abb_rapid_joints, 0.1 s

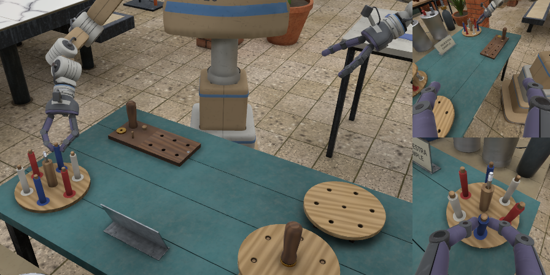R joints 6 42 1 89 -35 -30 138, 511 -471 87, 76 1 -65, 6 -100 5, 10, tips 0 -11 145, 0 16 146. L joints 78 58 -58 77 -83 39 118, 432 279 318, 8 -82 -56, -100 -6 -5, 126, tips 0 75 146, 0 -74 147. Torso joints 565. Base. Camera 1457 -38 776, -82 -2 -57, -2 100 0
T_ROB_R: MoveAbsJ [5.7,42.5,1.0,88.6,-35.4,-30.1,137.6], vmax, fine, tool0;
T_ROB_R: g_MoveTo 9.8;
T_ROB_R: Set_thumb [0.0,-10.6,145.1];
T_ROB_R: Set_index [0.0,15.8,145.9];
T_ROB_L: MoveAbsJ [78.2,58.3,-58.4,77.0,-83.2,39.2,117.8], vmax, fine, tool0;
T_ROB_L: g_MoveTo 126.1;
T_ROB_L: Set_thumb [0.0,74.6,146.0];
T_ROB_L: Set_index [0.0,-74.1,146.5];
Set_torso [565.1];
Set_base [0.0,0.0,0.0];

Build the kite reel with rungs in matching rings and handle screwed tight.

T_ROB_R: MoveAbsJ [5.8,42.2,0.8,87.7,-34.9,-29.4,136.8], vmax, fine, tool0;
T_ROB_R: g_MoveTo 0.0;
T_ROB_R: Set_thumb [0.0,9.7,134.2];
T_ROB_R: Set_index [0.0,-18.0,126.9];
Set_base [0.0,-0.1,0.0];
